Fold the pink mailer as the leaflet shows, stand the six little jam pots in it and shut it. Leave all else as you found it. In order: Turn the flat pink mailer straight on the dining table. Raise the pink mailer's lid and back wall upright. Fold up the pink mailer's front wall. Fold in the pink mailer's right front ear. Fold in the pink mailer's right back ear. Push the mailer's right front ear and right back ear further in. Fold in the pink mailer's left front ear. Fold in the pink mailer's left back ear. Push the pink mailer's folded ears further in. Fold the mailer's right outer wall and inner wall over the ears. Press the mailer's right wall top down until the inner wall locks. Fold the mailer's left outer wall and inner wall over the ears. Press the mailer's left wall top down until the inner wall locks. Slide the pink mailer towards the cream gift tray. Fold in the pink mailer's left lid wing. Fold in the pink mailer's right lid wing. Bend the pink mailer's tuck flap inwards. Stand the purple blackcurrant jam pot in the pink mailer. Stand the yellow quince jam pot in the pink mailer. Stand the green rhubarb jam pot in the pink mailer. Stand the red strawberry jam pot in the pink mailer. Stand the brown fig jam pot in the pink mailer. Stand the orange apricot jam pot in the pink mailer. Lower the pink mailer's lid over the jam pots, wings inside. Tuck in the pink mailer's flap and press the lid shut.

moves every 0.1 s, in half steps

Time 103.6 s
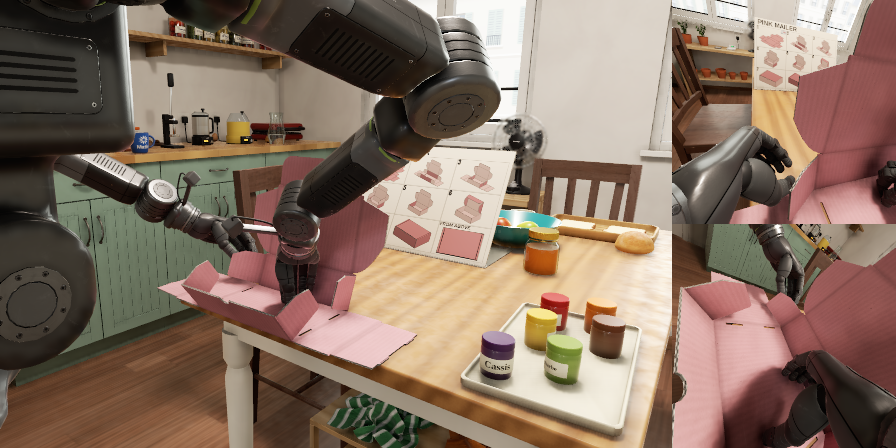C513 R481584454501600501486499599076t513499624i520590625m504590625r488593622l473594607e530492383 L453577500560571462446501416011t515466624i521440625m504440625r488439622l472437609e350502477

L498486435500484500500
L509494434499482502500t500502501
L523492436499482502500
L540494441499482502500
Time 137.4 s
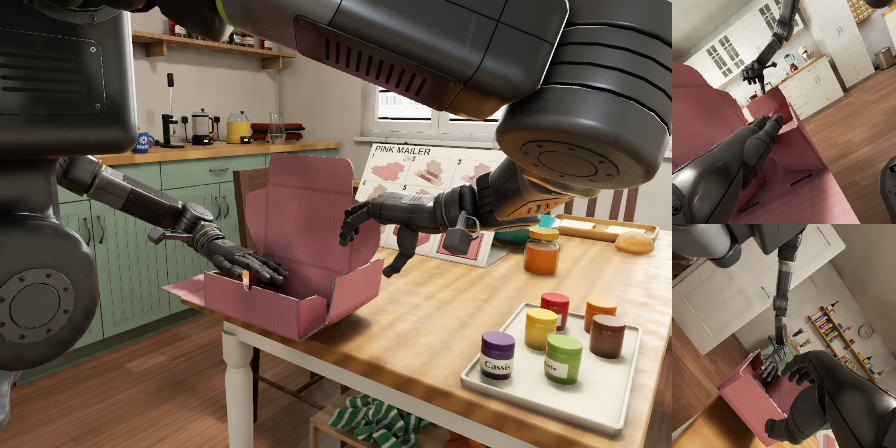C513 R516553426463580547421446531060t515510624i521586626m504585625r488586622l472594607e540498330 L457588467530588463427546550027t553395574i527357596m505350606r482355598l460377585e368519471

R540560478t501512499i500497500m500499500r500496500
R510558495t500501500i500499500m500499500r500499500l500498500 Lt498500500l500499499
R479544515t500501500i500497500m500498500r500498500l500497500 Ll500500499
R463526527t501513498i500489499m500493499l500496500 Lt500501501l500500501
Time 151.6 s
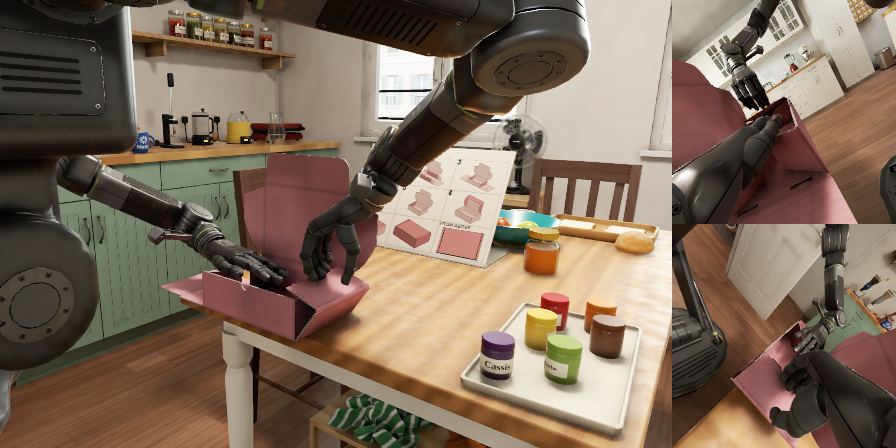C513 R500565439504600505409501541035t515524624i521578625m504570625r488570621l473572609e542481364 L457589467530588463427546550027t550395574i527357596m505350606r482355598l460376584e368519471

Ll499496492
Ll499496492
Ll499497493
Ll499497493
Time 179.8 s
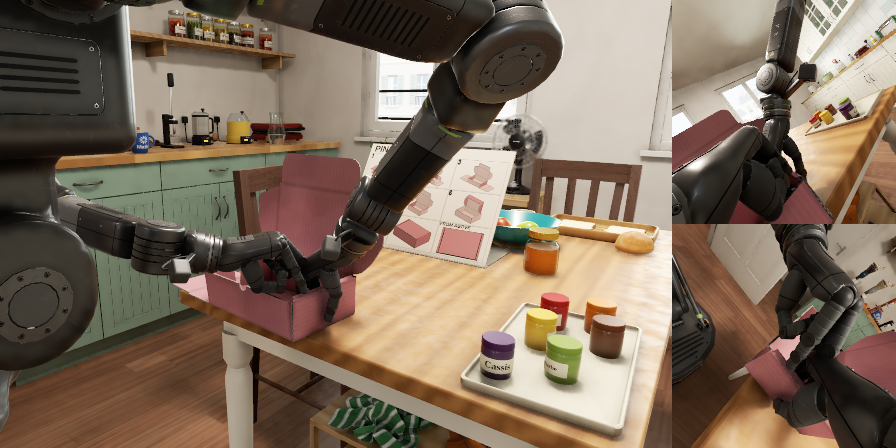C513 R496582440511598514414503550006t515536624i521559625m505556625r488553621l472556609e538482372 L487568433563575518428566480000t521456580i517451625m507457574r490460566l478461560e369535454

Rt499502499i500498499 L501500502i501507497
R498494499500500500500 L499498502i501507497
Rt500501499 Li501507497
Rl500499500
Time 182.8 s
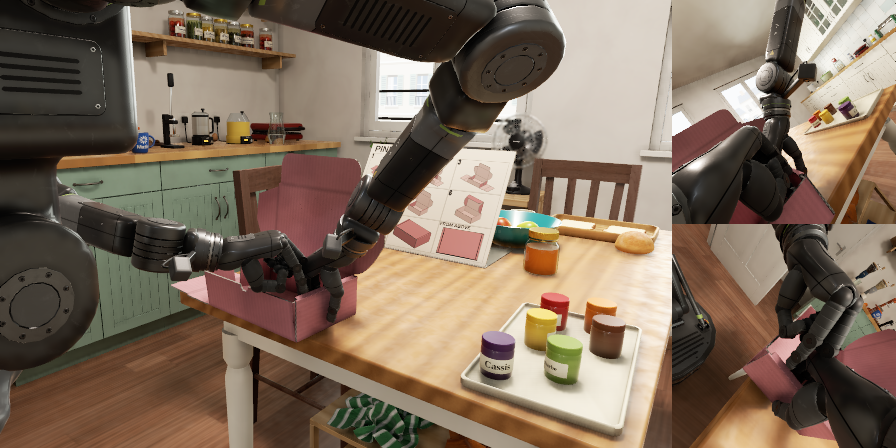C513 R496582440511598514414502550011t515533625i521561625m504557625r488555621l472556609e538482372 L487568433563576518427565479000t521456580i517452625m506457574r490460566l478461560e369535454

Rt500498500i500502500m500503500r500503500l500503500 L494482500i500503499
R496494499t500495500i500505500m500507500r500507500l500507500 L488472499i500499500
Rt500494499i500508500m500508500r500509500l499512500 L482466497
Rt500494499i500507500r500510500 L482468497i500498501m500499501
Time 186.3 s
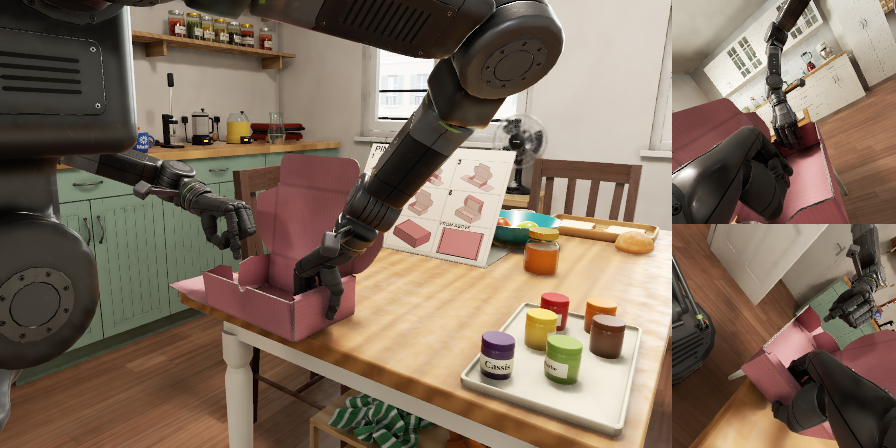C513 R496581441511598514414503550018t515532624i521566625m505563624r488560621l472563609e538481372 L455565468535587465424548542000t521456580i518452624m506457574r490460566l478461560e354507476

Rl500499500 L489512530495530509500
Rr500499500 L494504513498516506500
Rl500499500 L498500501499506502500
Ri500499500
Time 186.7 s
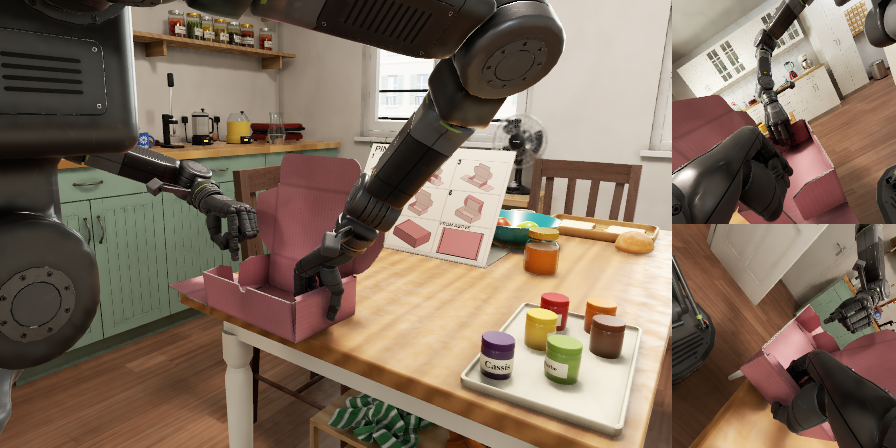C513 R496581441511598514414503550019t515531624i521566625m505563625r488560621l472562609e538481372 L454567472527587459428546552000t521456580i518452624m506457574r490460566l478461560e361507478

Rt499500500
Li499499500
Ri500499500 Lt507494505i498484504m500500505r500500501
Lt521479508i498450502m498489531r500501516l500501506
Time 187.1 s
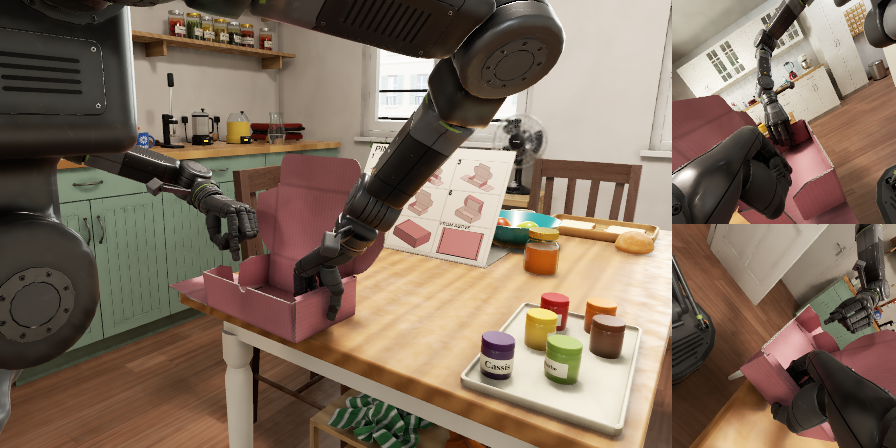C513 R496581441511598514414503550020t515530624i521566626m505563625r488559621l472561609e538481372 L454567472527587459428547552000t525452584i516443627m506457579r490460567l478461560e361507478

Lt530465506i504424488m497446550r497475548l497494528
Lt527458495i507425470m498403527r493423546l487459543
Lt514460484i508456474m500406492r493403514l478425523
Lt505475485i507482485r496429486l486429498
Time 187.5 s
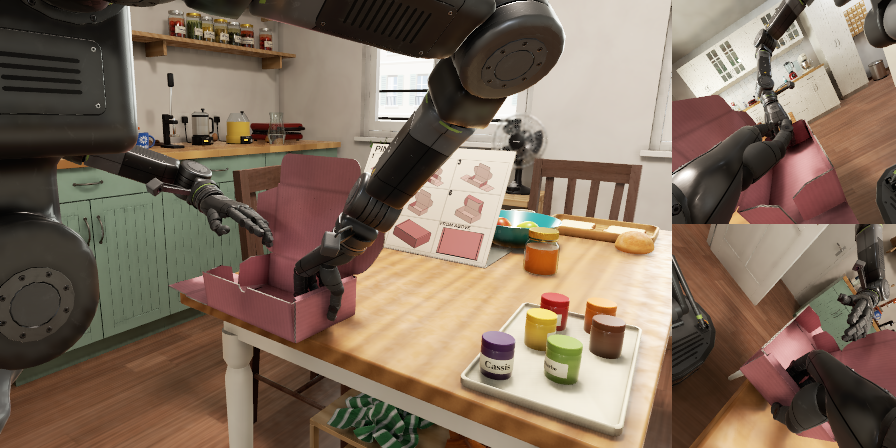C513 R496581441511598514414503550020t515530624i521566626m505563625r488559621l472561609e538481372 L454567472527587459428547552028t561402579i523362604m504356611r483375613l459404603e361507478

Lt497489492i505495494l497458481
Rt501500500 Lt496496498i502498498m501495495r500490491l502489492
L499502498t497499500r500494493l501494494
L498522499m500499499
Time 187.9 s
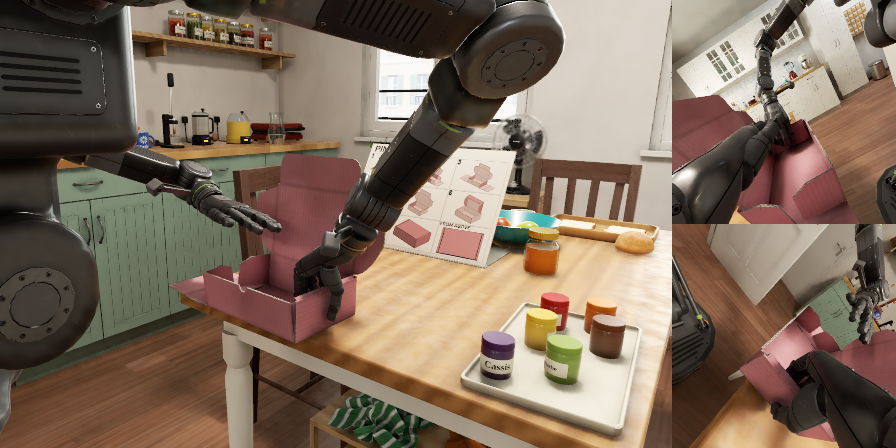C513 R496581441511598514414503550020t516530624i521566626m505563625r488559621l472561609e538481372 L454567472527587459428547552029t557397574i526360602m505347602r483357599l460379587e361507478

Rt499501500 L498546499t498499500e517518492
L498564501t499499500i500500499e526526489
L496568501e527528485
L496560501t499499500
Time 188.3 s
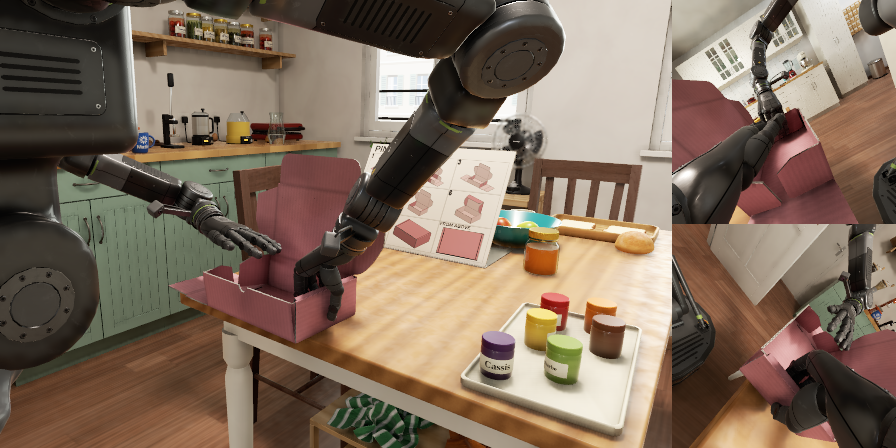C513 R496581441511598514414503550020t515530625i521566626m505563625r488559621l472561609e538481372 L453579472527587458428547552027t556396574i526362604m504347602r482356597l460377585e366512476

L498546501t501501500i501495494
L500532500502498501500t499500500
L501522498t496499500
L499516498t494498500
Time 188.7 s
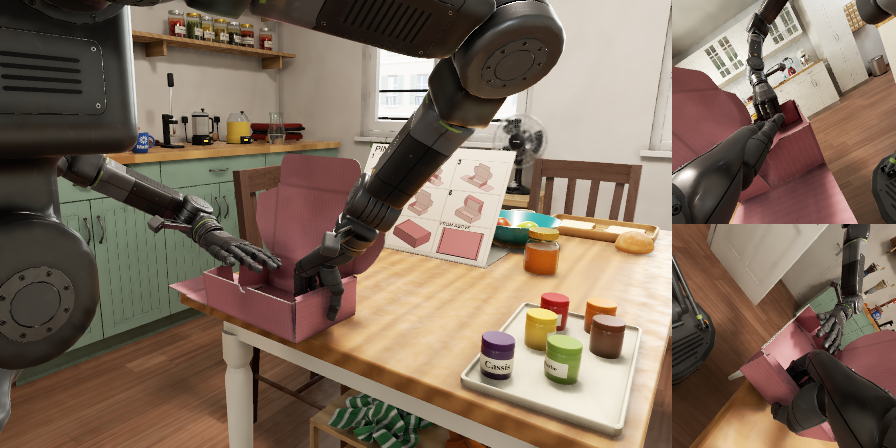C513 R496581441511598514414503550020t515530625i521566626m505563625r488559621l472561609e538481372 L453586473527587459428546551028t554396574i526360601m504347602r482356597l460377585e369516473

L499512498t497499500
L499508498t501500500
L499504498t501500500
L497506497t502501500l500500499
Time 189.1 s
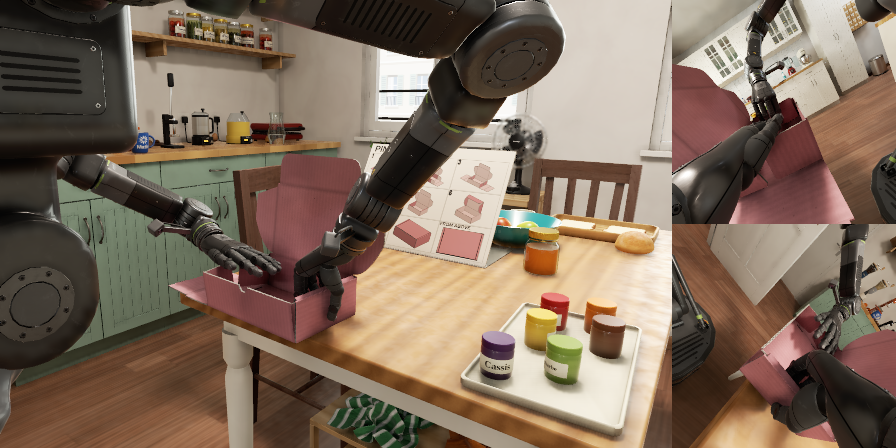C513 R496581441511598514414503550020t515530625i521566626m505563625r488559621l472561609e538481372 L453587473527587459428546551027t553395574i526360601m504347602r482356597l460377585e370517473

L495508494t504501500
L495510494
L494512492
Lt504502501l500499500
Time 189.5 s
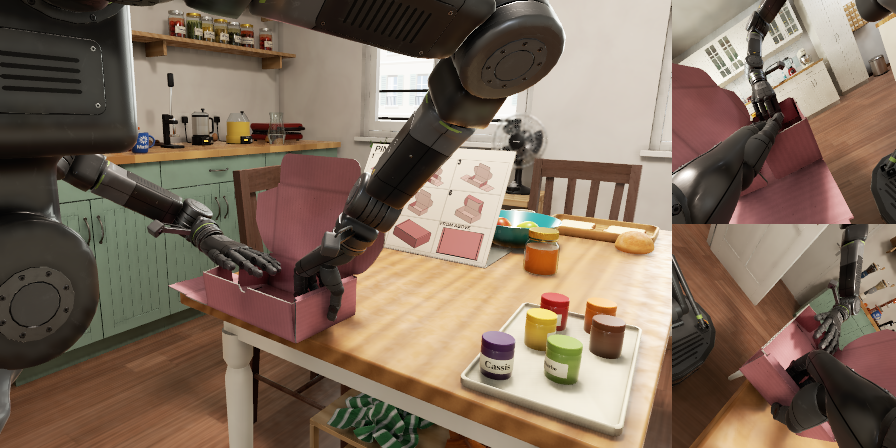C513 R496581440511598514414503550020t515530625i521566626m505563625r488559621l472561609e538481372 L453587472527587459428547551027t555395573i526360601m504347602r482356597l460377584e370517472

Ll500499500
Ll500501502
Lt504502501l500501501
Lt504503502l500501501
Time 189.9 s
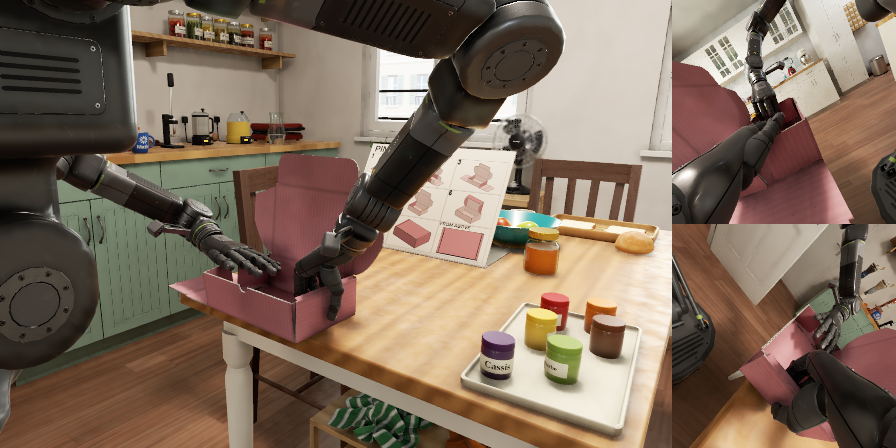C513 R496581440511598514414503550020t515530625i521566626m505563625r488559621l472561609e538481372 L453587472527587459428547551028t556396574i526360601m504347602r482356597l460377585e370517472

Ll500501501
hold
Lt503502501
hold
Ll499499497
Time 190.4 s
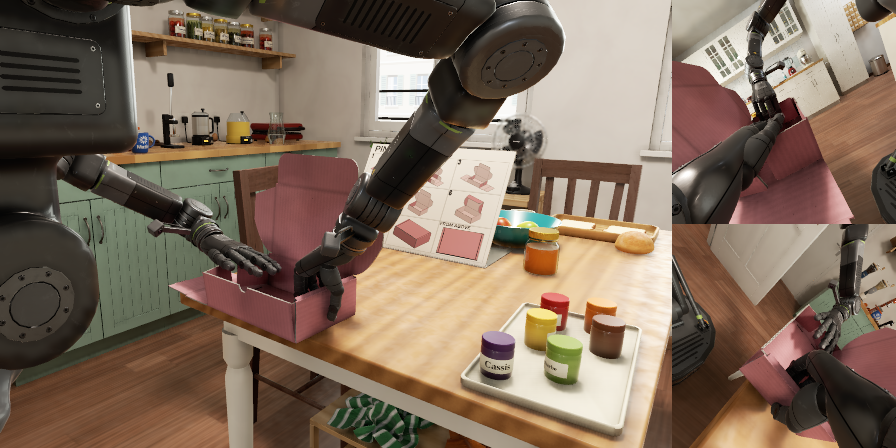C513 R496581441511598514414503550020t515530625i521566626m505563625r488559621l472561609e538481372 L453587473527587459428547551028t555396574i526360601m504347602r482356597l461379588e370517473

L495512490
L493512490l499498497
L491512487l499498496
L491512487l499498495
L491512487l499497494
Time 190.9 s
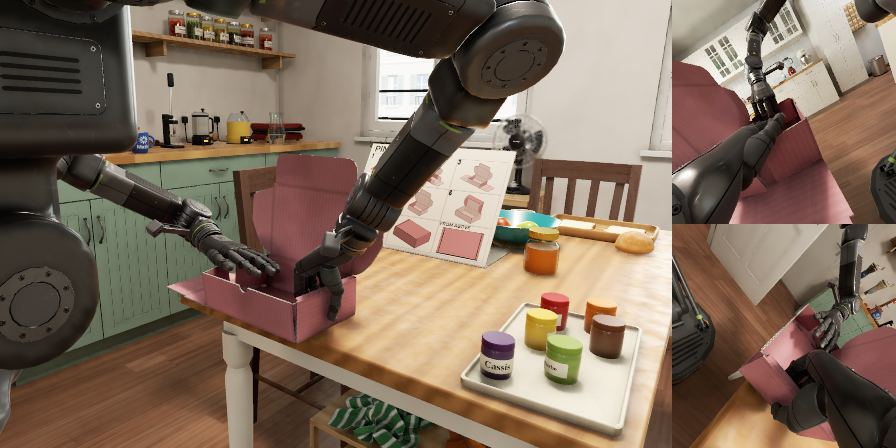C513 R496581440511598514414503550020t515530625i521566626m505563625r488559621l472561609e538481372 L452587472527587459428546551028t556396574i526360601m504347602r482356597l460378586e369517472

Rt500501500 L491512489l499497494
L491512489l499496494
L493510490l500499498
Ll500501501
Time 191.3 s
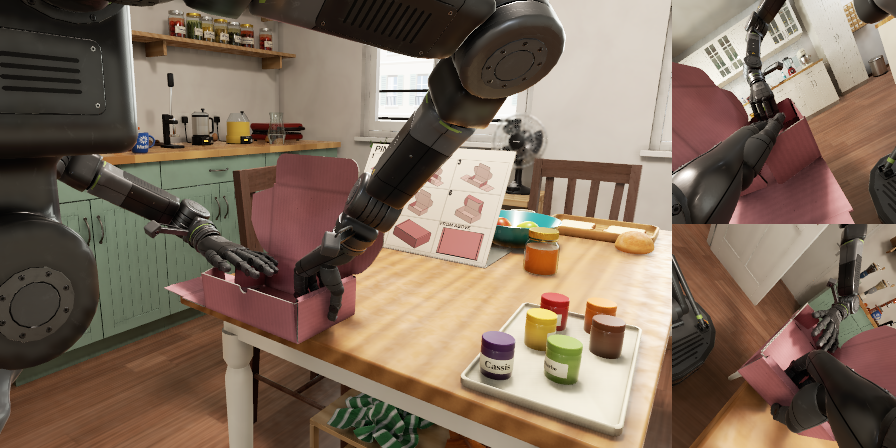C513 R496581440511598514414503550021t515529625i521566626m505563625r488559621l472561609e538481372 L451588471527587459428546551029t557397574i526360601m504347602r482356597l459374579e368517472

hold
Lt501501501l500501502
Ll500501502
Ll501501502
L495510490500500500500t501501501l501501502
L493508488497498503500t500501501l501501502
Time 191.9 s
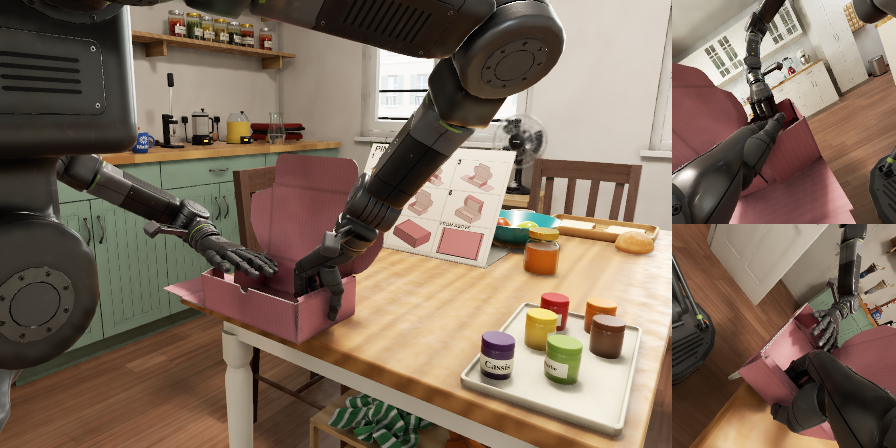C513 R496581440511598514414503550021t515529625i521566626m505563625r488559621l472561609e538481372 L451588471527587459428547551029t556397574i526359601m504347602r482356597l460376583e368517472

L492508485494498505500l500501502
L492508485494498505500t500500501
L492508485494498505500t503501500l499500500
L492508485494496505500t501500500l500501501
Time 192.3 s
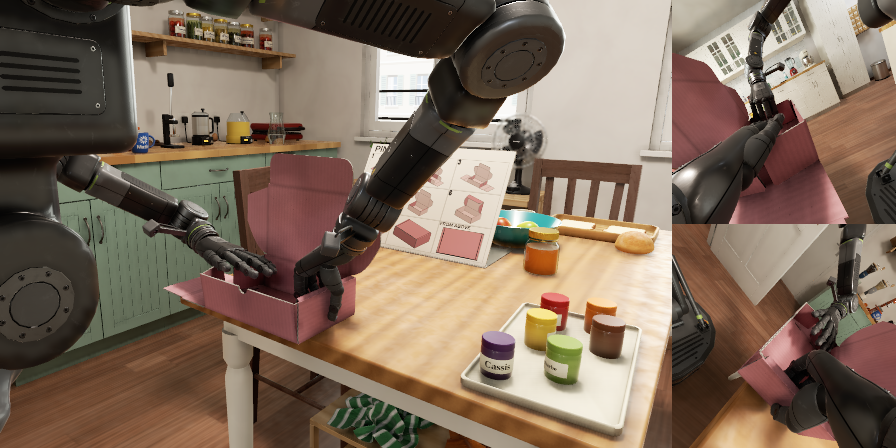C513 R496581440511598514414503550021t515529625i521566626m505563625r488559621l472561609e538481372 L451587470525586456426546548028t555396575i526359601m504347602r482356597l460377584e367517472

L492506485494496507500t502501500l500501502
Ri499500500 L491506487494496507500l500500501
L495506488l500501502
L496506493l499501501
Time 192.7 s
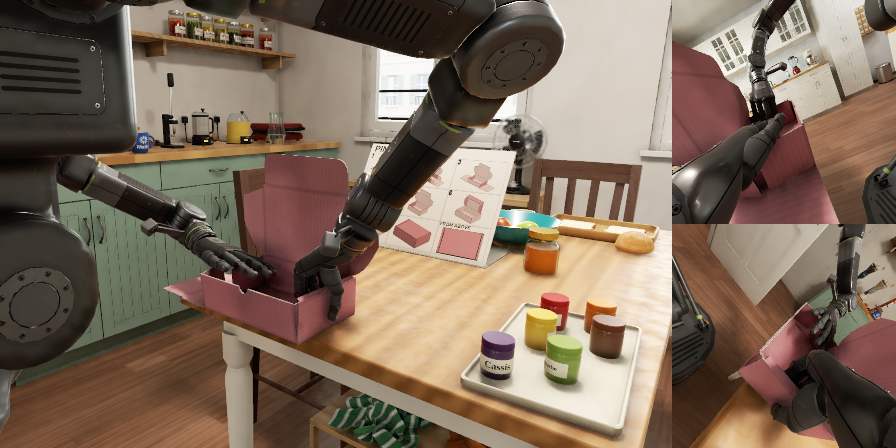C513 R496581440511598514414503550021t515529625i520566626m505563625r488559621l472561609e538481372 L450587468524586454423546545029t556397575i526359601m504347602r482356597l460376585e366517472

Ri501500500 Ll500502502
Ll500502502
Ll500501500
Lt500499500
L499508498502500499500l500499499
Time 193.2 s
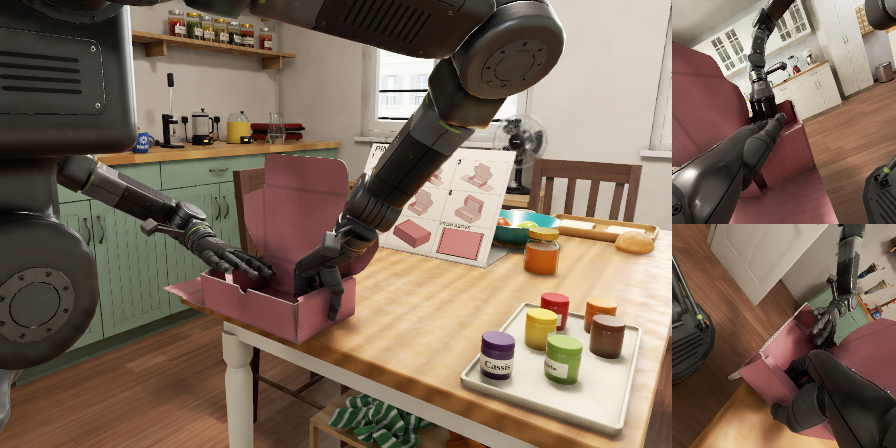C513 R496581440511598514414503550021t515529625i521567626m505563625r488559621l472561609e538481372 L450587468524586454423546545029t557397575i526359600m504347602r482356597l460378586e366517472

L500508500506500495500t499499499l500501501
L501508502508500494500t500500499l500501501e500500500
L501508502508500494500t499500500l500500501e500498500
L501508502510500495500l500500501
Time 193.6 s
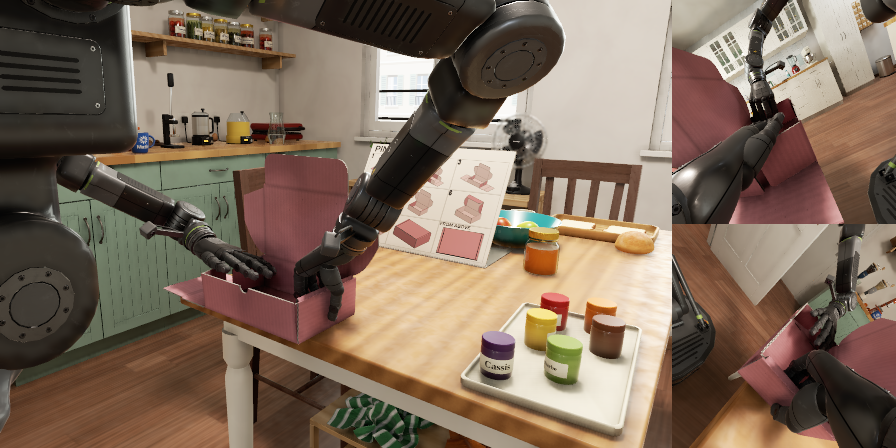C513 R496581440511598514414503550021t515529625i521567626m505563625r488559621l472561609e538481372 L451588469527587459425546547028t555396573i526359600m504347602r482356597l460378586e365517472

L502508501510500493500t499500501l500499500
L502510501510500493500t500500501l500501501
L502510501510500493500t499500501l500499499
Lt501501501
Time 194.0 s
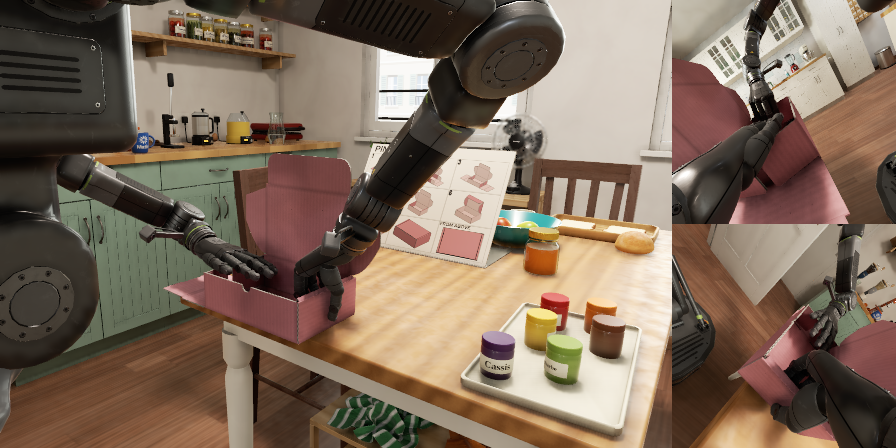C513 R496581440511598514414503550021t515529625i521567626m505563625r488559621l472561609e538481372 L452588470531588464427547550027t553395574i526359600m504347602r482356597l460379588e365517472

Lt502502501l500498497
Lt504502501l500499498
Ll500499498
hold
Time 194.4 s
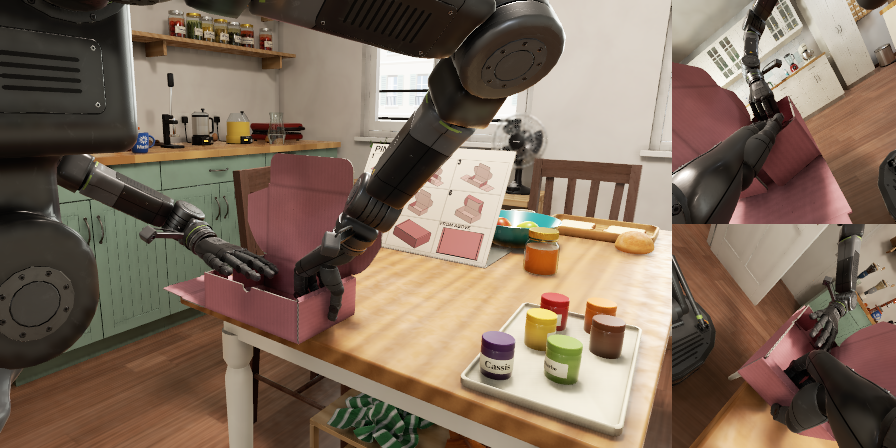C513 R496581440511598514414503550021t515529625i521567626m505563625r488559621l472561609e538481372 L452588471532588465427547551028t555396574i526359600m504347602r482356597l461379587e365517472

L493508494500500500500t502502501l500498496
L494506492498500501500l499498496
L493506490494500505500t503502501l499498495
L493506490493500504500l499498495
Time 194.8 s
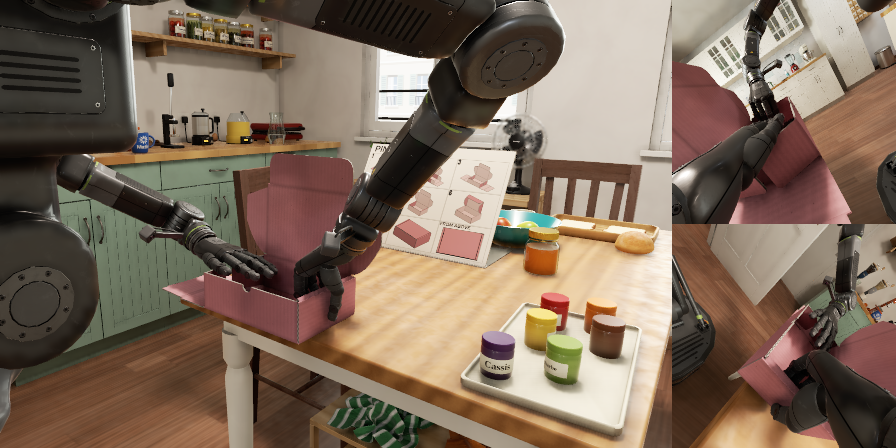C513 R496581441511598514414503550021t515529625i521567626m505564625r488559621l472561609e538481372 L452588470531588463427547550029t555397575i526359600m504347602r482356597l460378587e365517472

L491506489492500506500t504501500l499498494
L493506490494500507500t501500500l499497494
L494506492496500505500t499500500l500498495
Lt499500500l500499496
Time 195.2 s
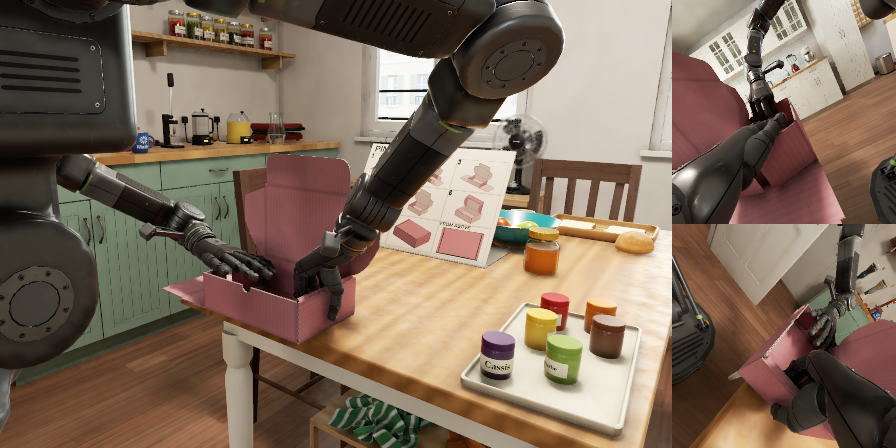C513 R496581440511598514414503550021t515529625i521567626m505564625r488559621l472561609e538481372 L451588469528587459425546548029t556396575i526359600m504347602r482356597l460375581e365517472

Lt499500500
Ll500500499
Li500500499l500500501
Ll500500502
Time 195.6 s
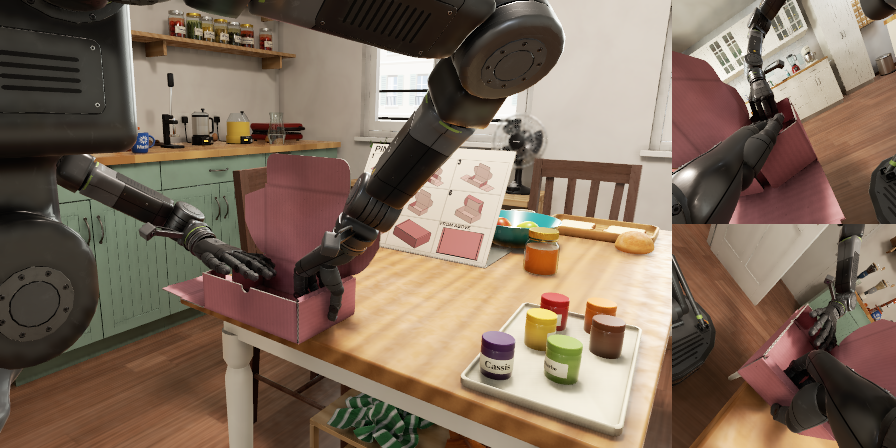C513 R496581440511598514414503550021t515529625i521567626m505564625r488559621l472561609e538481372 L451588469528587459425546547028t555396574i526360601m504347602r482356597l460375579e365517472

Rt501507498i499497499m500498500 Li500500499l500501503
R501500496500498500500t503518494i499491497m500495498 Lt499500500i501496495l500501503
R502500494t504530488i499484495m500492497 Ll500501503
R500500494t505535483i500483494m500491496 Lt499500500
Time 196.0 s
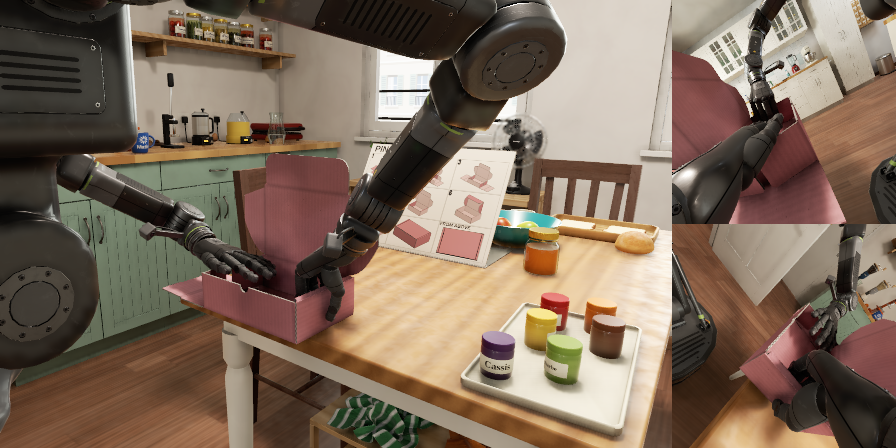C513 R497581440511598514413503550006t517539622i520560623m505559624r488559621l472561609e539481371 L451588469528587459425546548027t553396574i527360602m504347602r482356597l460375582e365517472

R499498498t503526486 Li500496495l500501502
Rt502525487i499484494m500493497r500498500l500498500 Lt499500500
R498498499m500492497 Ll500501502
Rt502525488i499483494m500491497r500498500l500498500 Ll500502503
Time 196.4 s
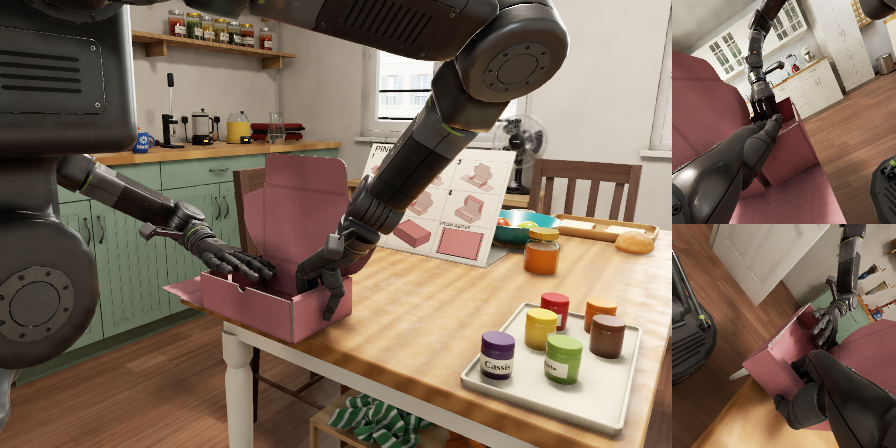C513 R497582439511598514413503550003t517541621i520560624m504558623r488558621l472560609e539482371 L451588469528587459425546548027t551395574i526359601m504347602r482356597l460376584e365517472

Rt503526487r500498500l500498500 Lt502501500
L497506495498500501500t501500500l499501501
Rt502528486i499482493m501490496r500498500l500498500 Lt503501500
Lt502500501
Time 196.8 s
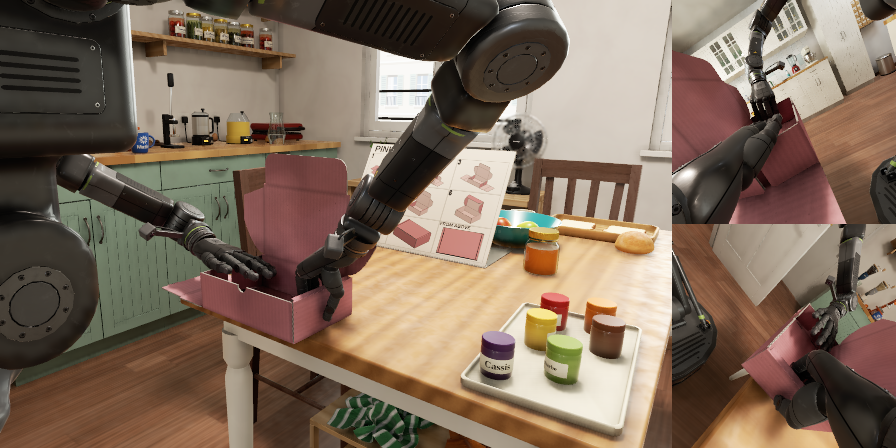C513 R497581439511598514413502550003t516540622i520559624m504557624r488556621l473557609e539482371 L451588469528587459425546547027t552395574i526359600m504347602r482356597l459377585e365517472

Lt501500501
Rr500496498 Lt498500500
Lt498500500l501500500
hold
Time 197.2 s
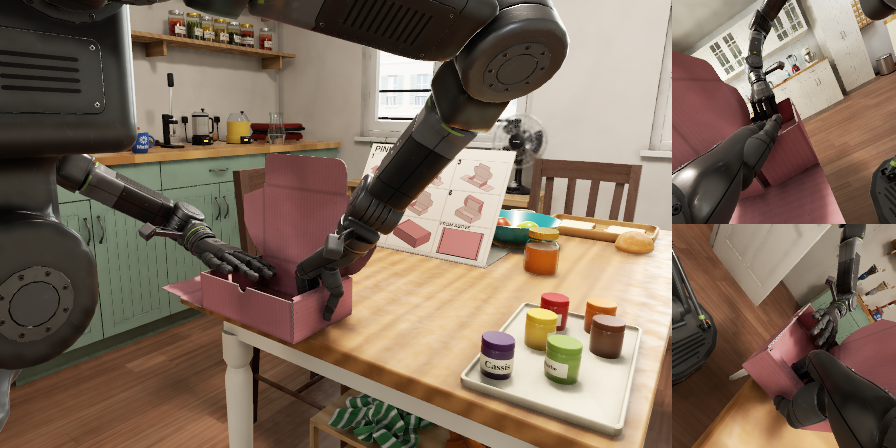C513 R496581439511598514413503549003t516540622i519559624m504557624r487555621l473557609e539482371 L451588469528587459425546547027t551395574i526359600m504347602r482356597l460377585e365517472

hold
Rm500489495 L497488497t500500501l500501500
L495470494499498502500
L498452491501492498500t501500500
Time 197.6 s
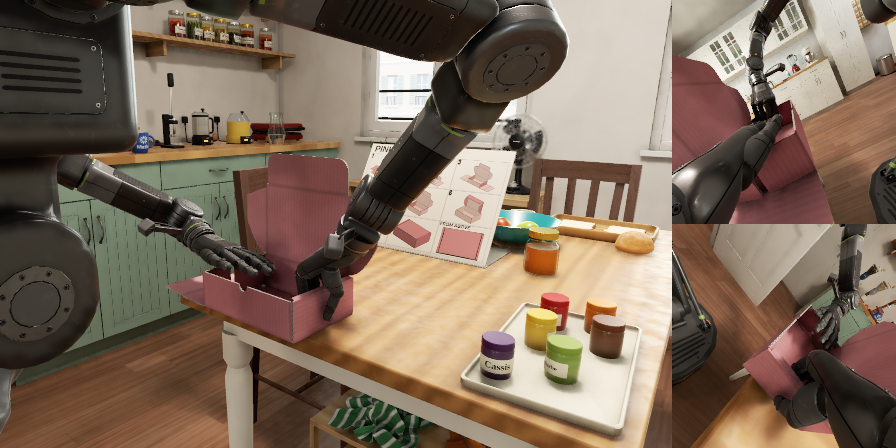C513 R497582440511598514413503549003t516540622i519559624m503557624r487555621l473557609e539482371 L450585468528587459424546547027t551395575i526359600m504347602r482356597l460378585e363516472

R501498498 L499444483501486496500t503501500l500499500e446472507
L498442470504476493500t504501500e429470500
L499442460505466491500e419472491
Rt502528486m502489494 L500442456505460489500e418476482
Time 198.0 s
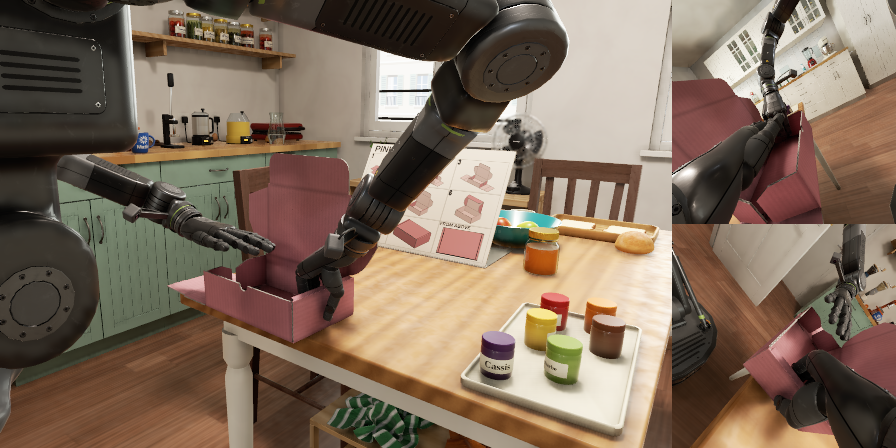C513 R497581440511598514413503549003t516540622i519559624m503557624r487555621l473557609e539482371 L451574463538587467419548534028t555396575i526359600m504347602r483356597l460377585e350510472

L500442456505460489500t501500500l500500499
L500446458505464489500
L501454463505470491500t501500500l500500499
Rt501527486 L501470475504480495500t499500500e472500483
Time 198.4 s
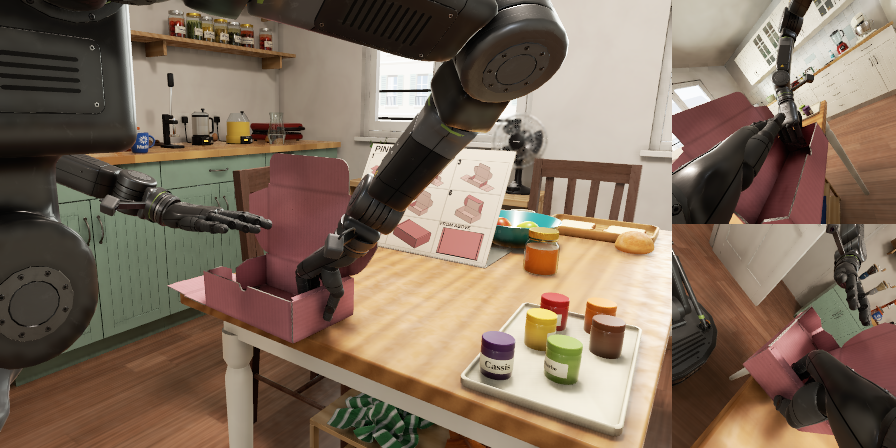C513 R497581439511598514413503550003t516540622i519559624m505557624r487554621l473557609e539482371 L451565456549585480417552517029t556396575i526359600m504347602r483356597l460377585e338506469

Lt500500499e486504490
L501496498501498498500t499500500
hold
hold
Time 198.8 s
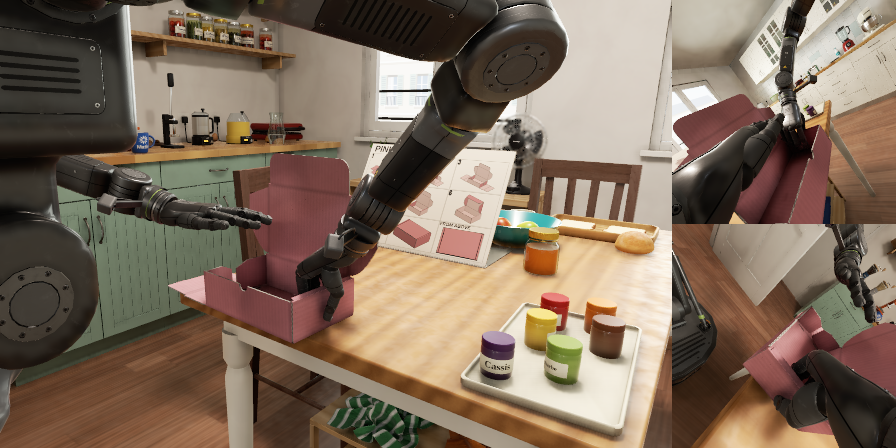C513 R497582440511598514413503550003t516540622i519559624m505557624r487554621l473557609e539482371 L451564456550584482417553516029t555396575i526359600m504347602r483356597l460377585e336507467

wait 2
Rt500527487m500488493
Lt502504503i497507507m500507507r500501502
Lt501515510i491536524m499546524r500519515l500506507
Lt493528513i491569526m500591508r504572519l505542520
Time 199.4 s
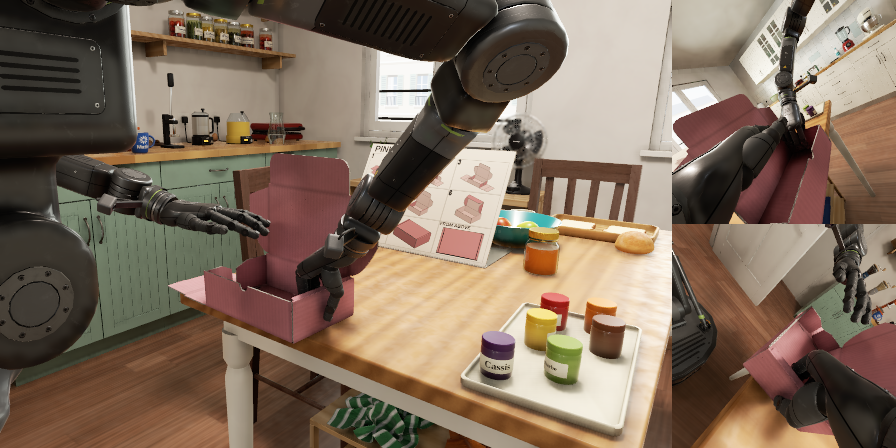C513 R497582439511598514413503550003t516540623i519559624m505556624r487554620l473557609e539482371 L451564456550584482417553516010t555406583i519383619m503379623r483369609l460382590e336507467

Lt480539508i496577513m502594468r507597485l514576501
Lt469544496i499550501m503556449r506573454l516570470
Li500519497r503529453l504538460
Li500506498r501505477
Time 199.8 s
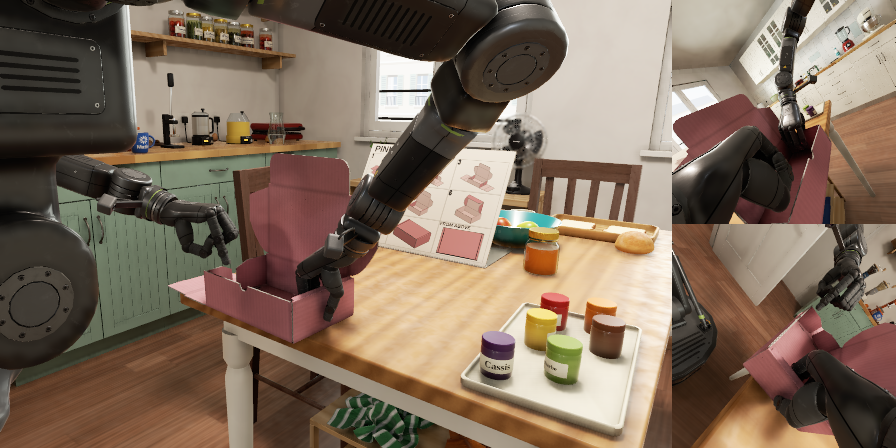C513 R497582439511598514413503550003t516540623i519559624m505556624r487554620l473557609e539482371 L451564456550584482417553516000t526453582i517447626m506456576r490459570l476462566e336507467

Lt494504498l503501493
L504498495500498500500t497502499i500503499l502500495
L518494480501488496500t498501499i500501500r500500499l501499496
L536488463504476493500i500501500
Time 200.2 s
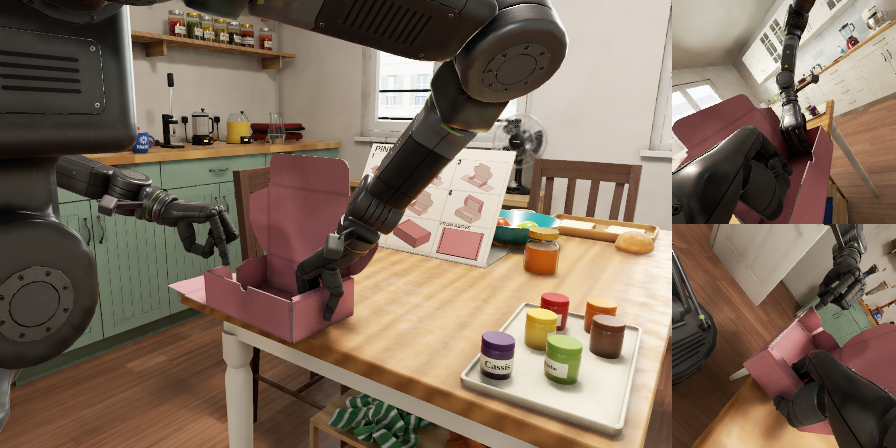C513 R497582440511598514413503550003t516540623i519559624m505556624r487554620l473557609e539482371 L453563454552584484417554512000t521455581i517452625m506456575r490460566l478461560e337508467

Rt499527487i501483493m500487492 L549484448507466492500
L557480442507460490500e545524509
L557482440507458490500
L557484440507458490500
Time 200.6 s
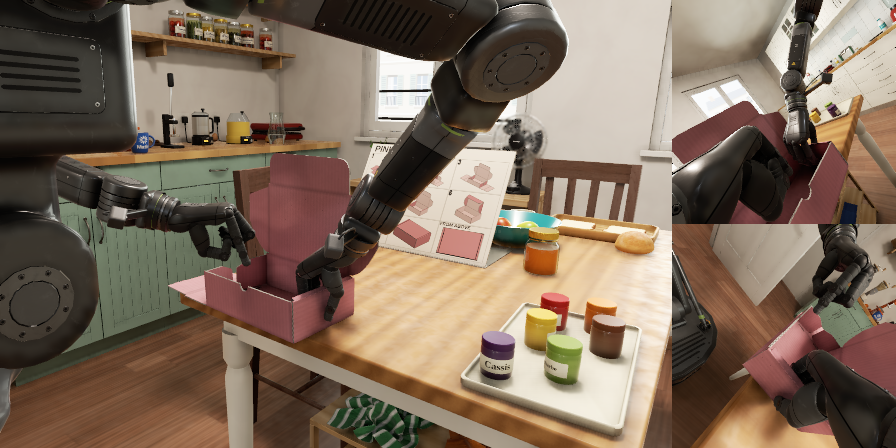C513 R497581440511598514413503550003t515540623i520559624m502556624r487554620l473557609e539482371 L464560444559580502420559493000t521456580i517452625m506456575r490460566l478461560e344512468

L561486441507460490500
L566492444505464491500
L568502451504474493500
L567510463503486497500
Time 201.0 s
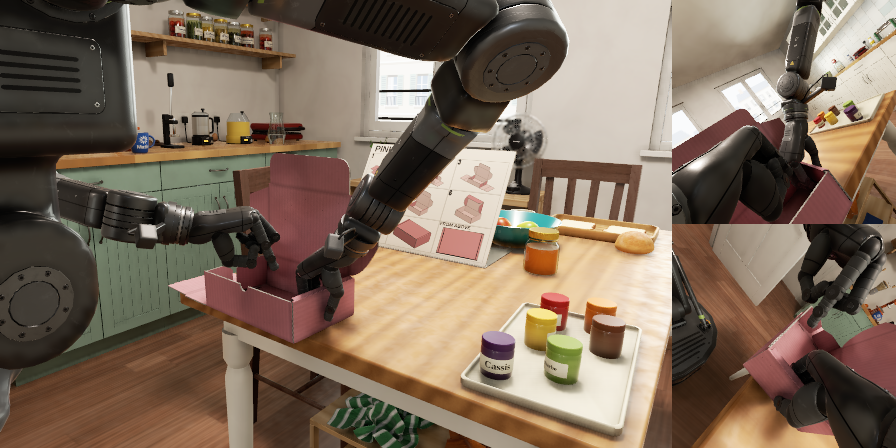C513 R497581439511598514413503550003t515540623i520559624m502556623r487554620l473557609e539482371 L477559434562577517426564479000t521456580i517452625m506456575r490460566l478461560e359528461

L557516477
L548520487
L535522496
L525522501
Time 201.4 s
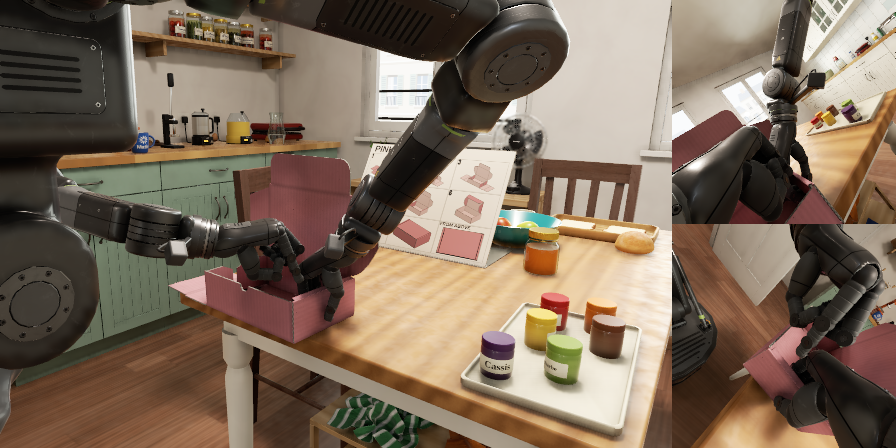C513 R497582439511598514413503550003t515540623i520559624m502556623r487554620l473557609e539482371 L486564432561577518426564478000t521456580i517452625m506456575r490460566l478461560e369533457

L512514503
hold
Rt498526487i501484494r500499500
L498498499
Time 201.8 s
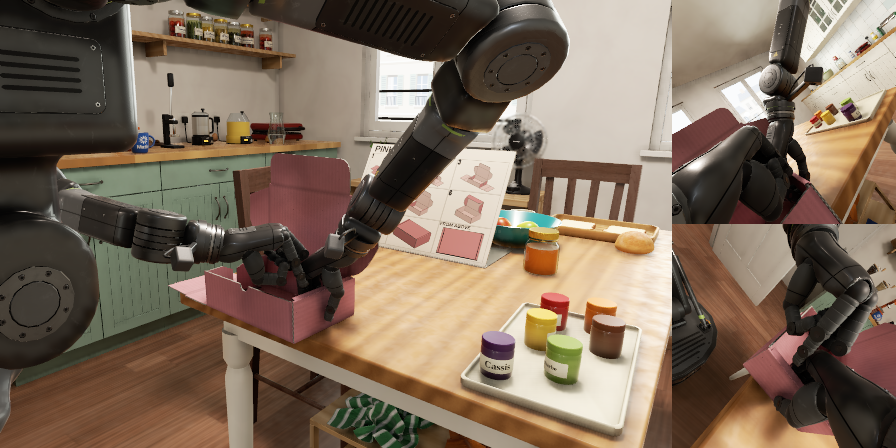C513 R497581439511598514413503550003t516540623i521559625m502556623r487554621l473557609e539482371 L487565432561577518426564478000t521456580i517452625m506456575r490460566l478461560e370533456

hold
Ri498485494m503487492r500498499 L500500500500502500500
L501504502500506500500
L501508502500506500500
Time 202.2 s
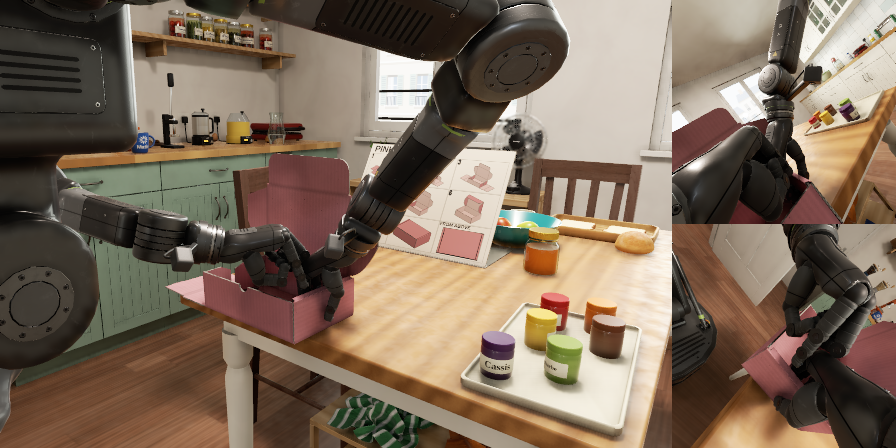C513 R497581439511598514413503550003t516540623i521559625m506556624r487554621l473557609e539482371 L488566433562577517426564480000t521456580i517452625m506456575r490460566l478461560e370533456

L501508502
L500508500500502500500
L498506499
L498506499
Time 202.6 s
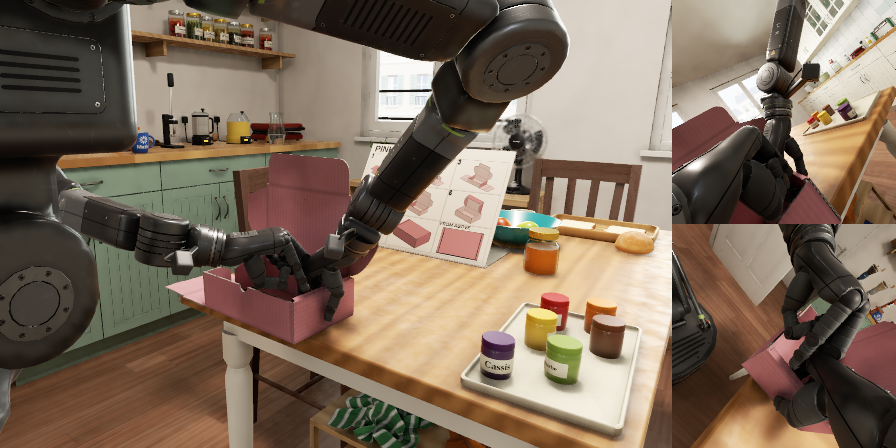C513 R497581439511598514413503550003t516540623i521559625m507556623r487554621l473557609e539482371 L488567433562577516426564481000t521456580i517452625m506456575r490460566l478461560e370533457

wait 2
Rt497523489i500488495 L500506500
Rt496516493i500491497m498489493r501499500
Rt496513495i500494498m498491495r501500500
Rt497510496i500495498m499493496 L500508500
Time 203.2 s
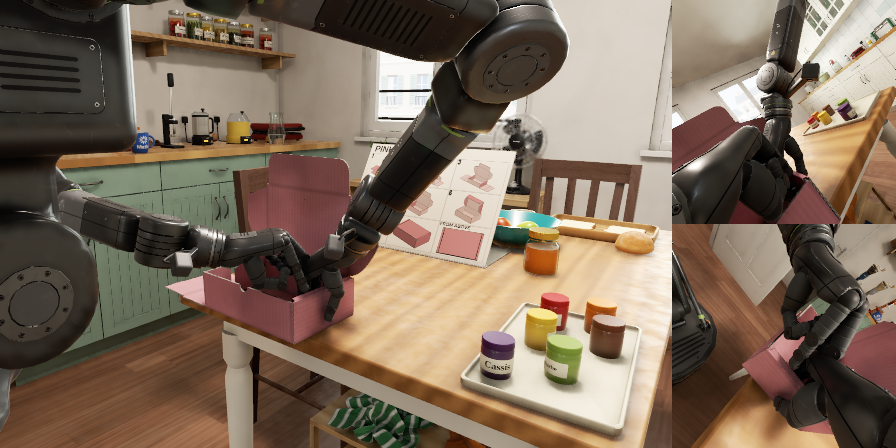C513 R497582439511598514413502550004t516539623i521559625m504556623r488554621l473557609e539482371 L488567433563576516426565481000t521456580i517452625m506456574r490460566l478461560e370533456

Rt497509497i500496499m500494498 Lm500501499
Rt498507498m500495498r500501500
Rt498506498m500496498
Lm500501500
Rt498505499i500497499m501497499
Rt498503499i500498499m500498499
Rt499502500i500499500m500498500r500501500
Rt499502499m500499500
